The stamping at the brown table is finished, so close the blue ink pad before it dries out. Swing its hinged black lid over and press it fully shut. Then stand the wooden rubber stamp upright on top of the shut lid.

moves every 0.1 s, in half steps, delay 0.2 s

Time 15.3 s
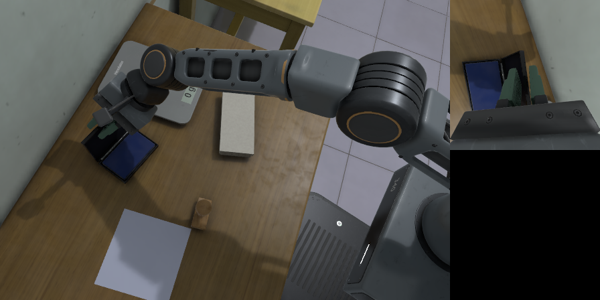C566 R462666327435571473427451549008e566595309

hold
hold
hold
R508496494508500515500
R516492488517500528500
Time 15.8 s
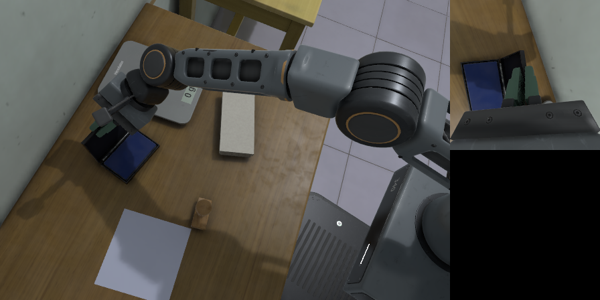C566 R462666327435571473427451549006e566595309

R521492485521500531500
R522498487523500531500
R522500487523500531500
R523500485522500533500
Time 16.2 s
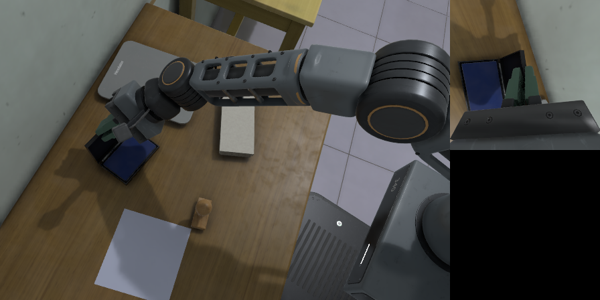C566 R466665324420558482441430540006e569585307

R520500487523500535500
R520504487525500538500
R520506487527502538500
R517506490523502531500
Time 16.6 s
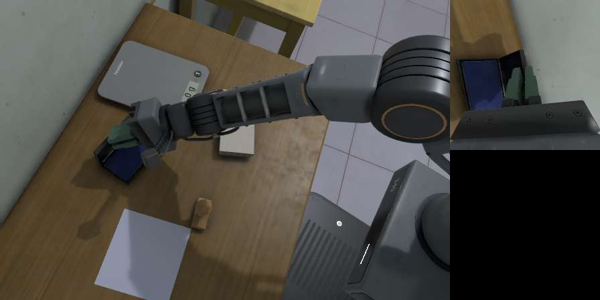C566 R471665321408538490461412527006e569582305

R510502494515500521510
R505500497508500510500
hold
R500500500
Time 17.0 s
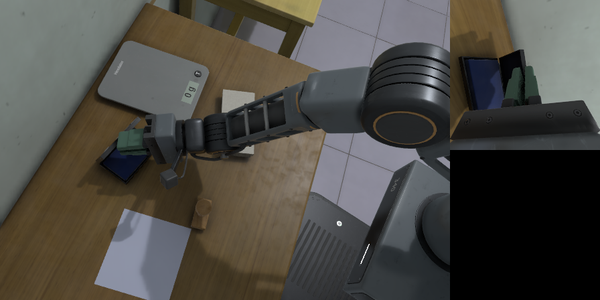C566 R474666320403522495477404516006e568585304

hold
R512496493496500493500
R526486482488500484500
R513466489483500479500
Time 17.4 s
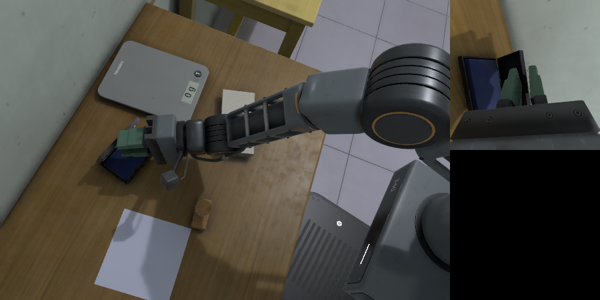C566 R475666319403524495475405517016e569584304

R488450507482498474500
R460464526483498472500
R441496540483500472500
R454524533482502474500
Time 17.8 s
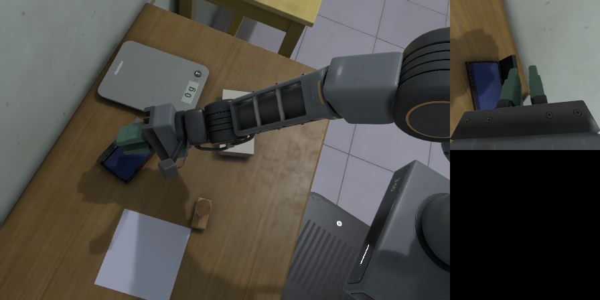C566 R473657320409540490459413528016e573576303

R486532515484502477500
R512530495482500474500
R525526484479500469500
R528522481478500467500
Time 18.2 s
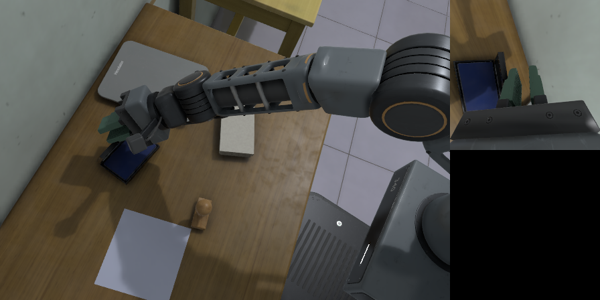C566 R468663323418555484443427539016e570582306

R526522482476500466500
R521526485476500466500
R518530488478500467500
R515530490479500469500
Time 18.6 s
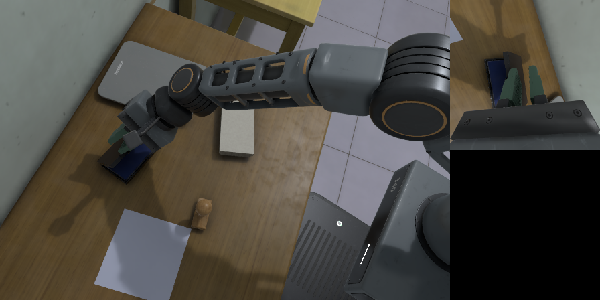C566 R473668320434570473428451549016e570583306

R513532491481500472500
R508530494485500477500
R505526497488500482500
R504522499492500490500
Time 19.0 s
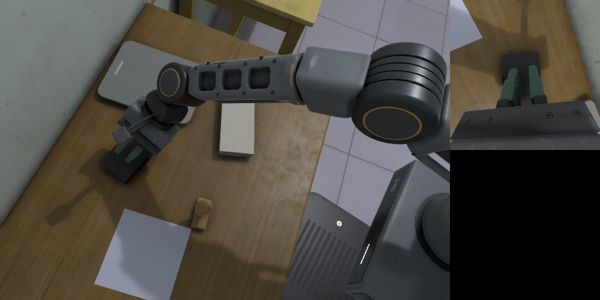C566 R476675318449578463420474554016e567590308

R502522501
R500520500
R500524500
R500524500
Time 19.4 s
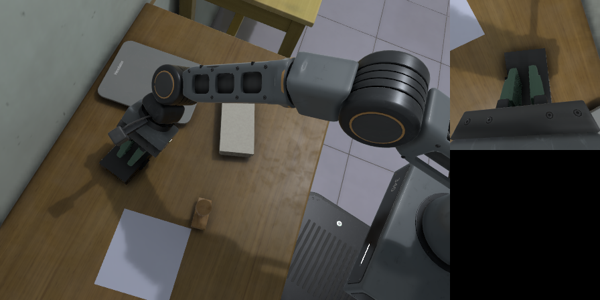C566 R476678318453579461419479555016e566594309

R500526500
R500528500
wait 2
R502506499502502501500
R510484494503504503540
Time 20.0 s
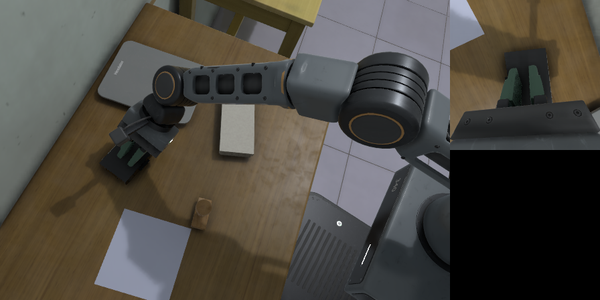C566 R476679318452578460419479555016e566595309

R529452483505506504540
R551426474508510502540
R567432467506510500540
R577448463505508497540
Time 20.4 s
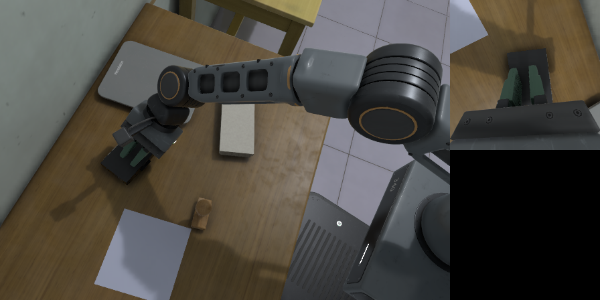C566 R481672316450579464422476558016e571580306

R584462459505506495537
R587470455507506496500
R589478454508506494500
R590484452508504494500
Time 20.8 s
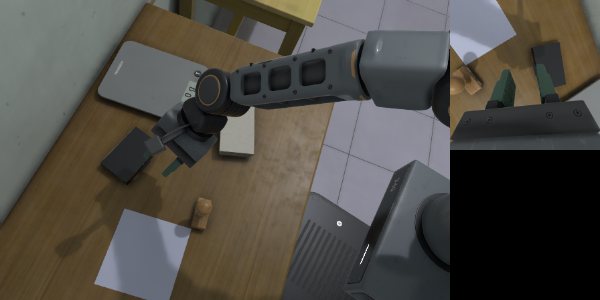C566 R498661307449581471425475561045e583561298

R579494455508502494500
R564504462506502493500
R543512470506500493500
R525516478504498495500
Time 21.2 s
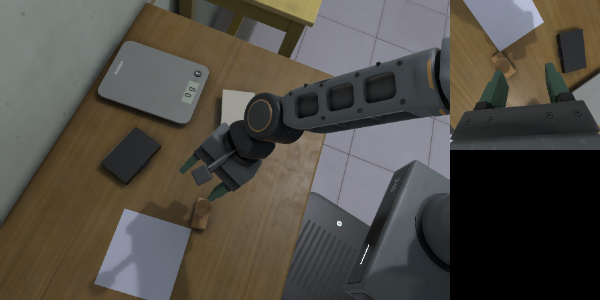C566 R515658298452585478426474562060e594552292

R509512488
hold
hold
hold
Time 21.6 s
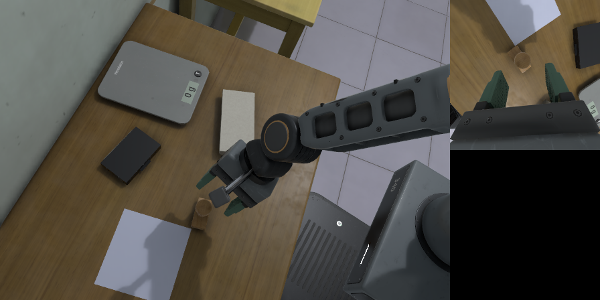C566 R520661294454586479425475561060e594551290

R493518494
R485538488
R475550485
R475550487500498500486
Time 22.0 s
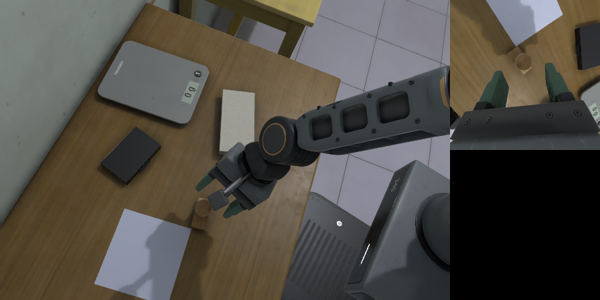C566 R518665292454586479425475561060e591554290

R480540490
R487526494500500500466
R493512496
hold
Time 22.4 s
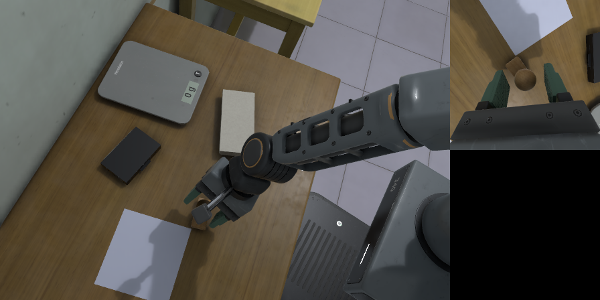C566 R514674290455587479424475561047e583560291

R500500500
hold
hold
R498486501
R492468506
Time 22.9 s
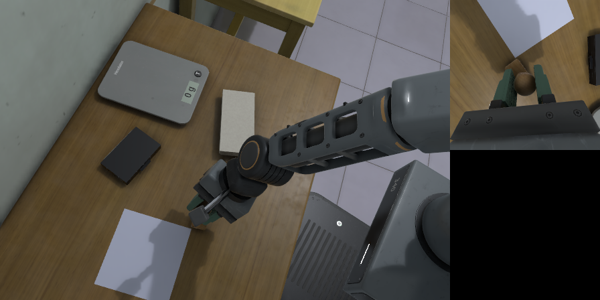C566 R514674290455586479424475561029e582560291

R479452517500504500500
R462448531500506500500
R444452547500506500500
R428458557500508500500
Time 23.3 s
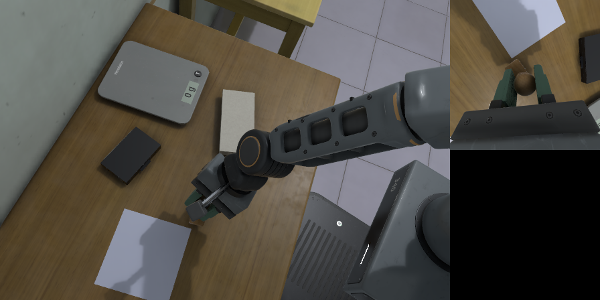C566 R510667292454587480426475562029e586557291

R420472563500510500500
R418484565500510500500
R420496565499510502500
R420504563501510502500
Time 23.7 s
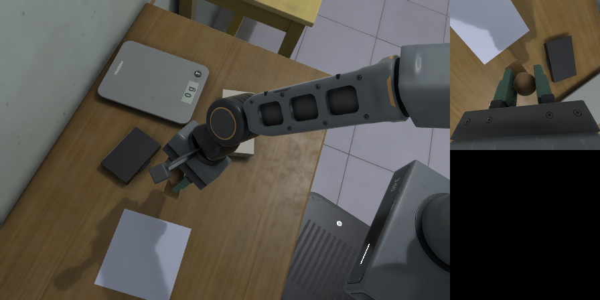C566 R495659305454587482429476566029e580564296

R429516555502510501500
R442524544500508500500
R463530529499506502500
R479530515
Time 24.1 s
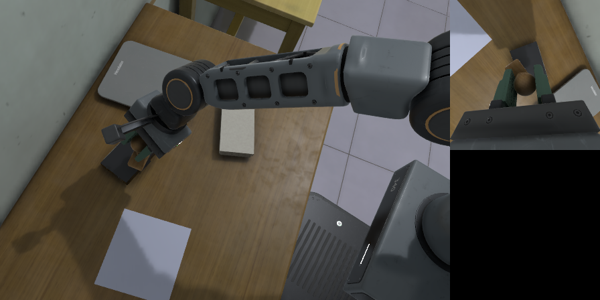C566 R479661318453587486434476571029e571577301

R492518506
hold
hold
hold
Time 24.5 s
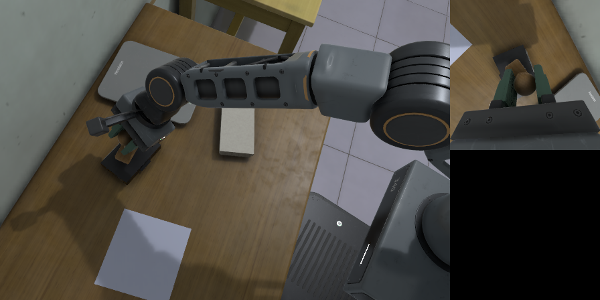C566 R475666321452587487436475572029e569582303

R503510497
R505520495
R503520497
R502514499500500500524
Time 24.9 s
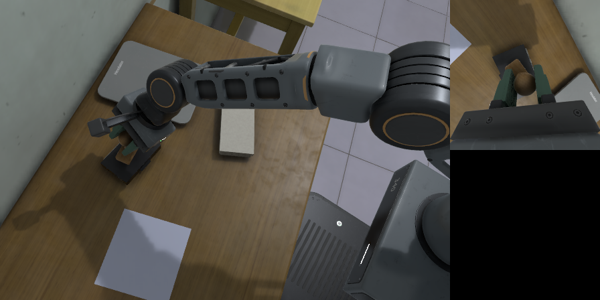C566 R475668321452586487436475572029e569582303

R500506500
R500502500
hold
hold
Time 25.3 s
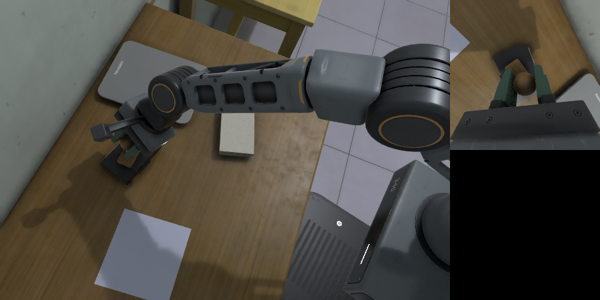C566 R475670321451586487436475572038e568583303

hold
hold
hold
R508486502
R517470505
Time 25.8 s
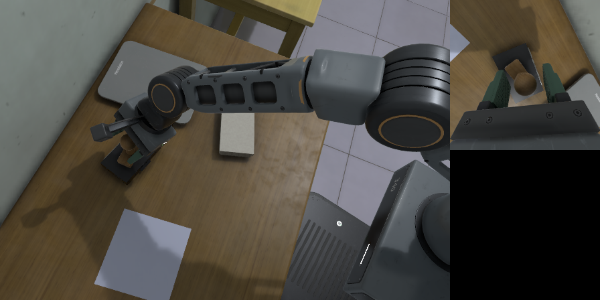C566 R475670321452586487436475572053e568583303

R525450507
R529440508
R529434508
R527436507
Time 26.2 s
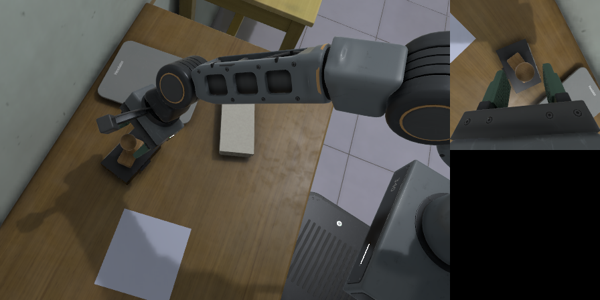C566 R480660322451586487436475572053e573574302

R517450505
R512466503
R504484501
R502496501
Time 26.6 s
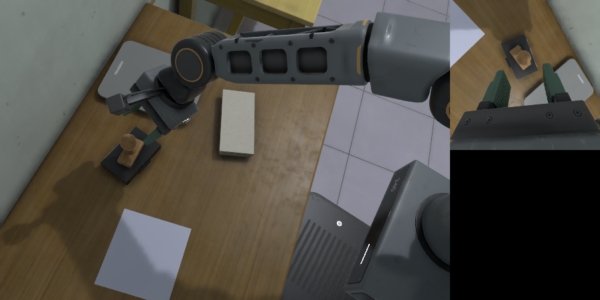C566 R484649323451586487436475572053e579567302

hold
hold
hold
hold
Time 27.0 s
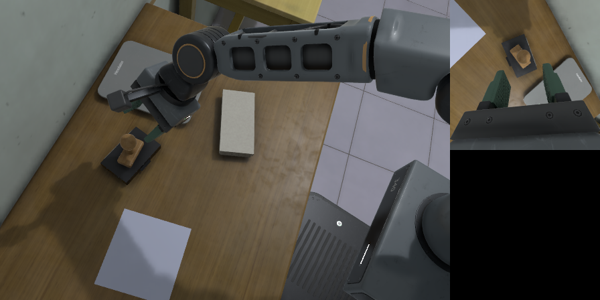C566 R485649323451586487436475572053e579567301

hold
hold
hold
hold
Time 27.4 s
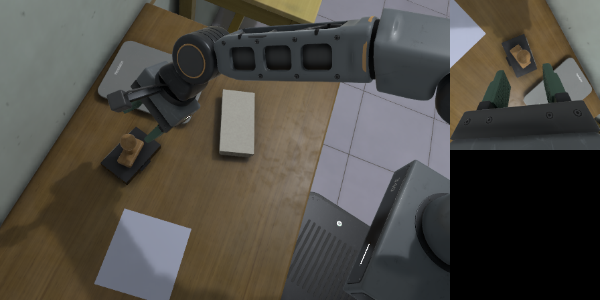C566 R485649323452586487436475572053e579567301

done
